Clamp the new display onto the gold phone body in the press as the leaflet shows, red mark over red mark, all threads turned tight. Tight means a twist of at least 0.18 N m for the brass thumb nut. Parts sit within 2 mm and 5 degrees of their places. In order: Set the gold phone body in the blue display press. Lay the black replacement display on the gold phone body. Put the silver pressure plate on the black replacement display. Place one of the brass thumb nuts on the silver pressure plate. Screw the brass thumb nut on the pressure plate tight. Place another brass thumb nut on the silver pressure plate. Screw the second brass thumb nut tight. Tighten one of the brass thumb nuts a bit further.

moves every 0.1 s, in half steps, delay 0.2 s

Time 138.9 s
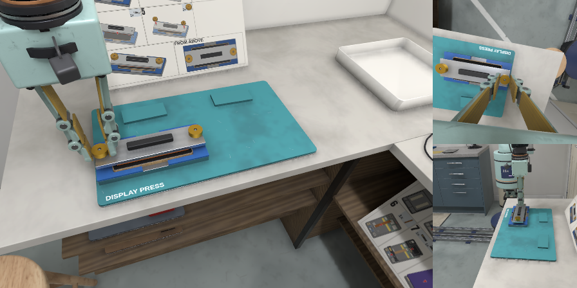C548 R450598337500600500406500466029e376432293

hold
R500500500500502500515
hold
hold
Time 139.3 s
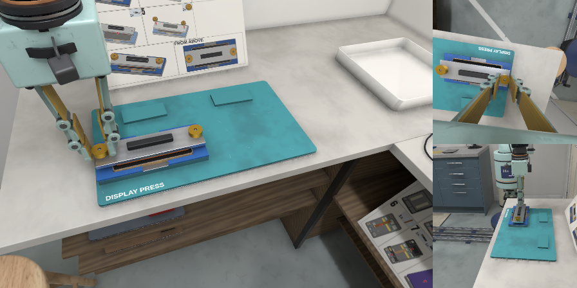C548 R450598337500600500406500467029e376432293

hold
R500498500
R500488500
R502476500500498500500
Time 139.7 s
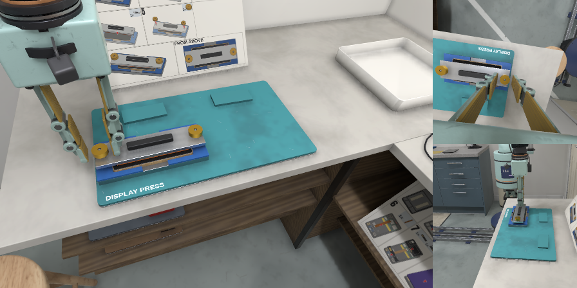C548 R450598337500600500405500468044e376432293

R509466504500492500500
R521466508500486500500
R542480514500472500500
R561494522500458500500
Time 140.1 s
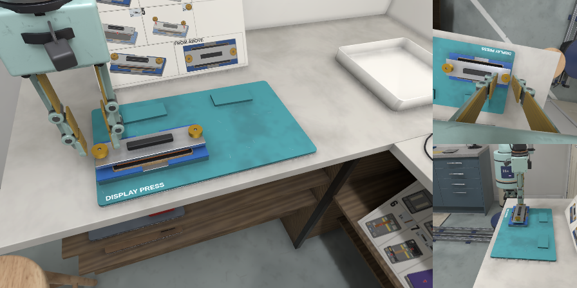C548 R452591338500600500407500463044e375430292

R578504527500448502500
R588502531500440500500
R592502531500438498500
R592504531502438498500
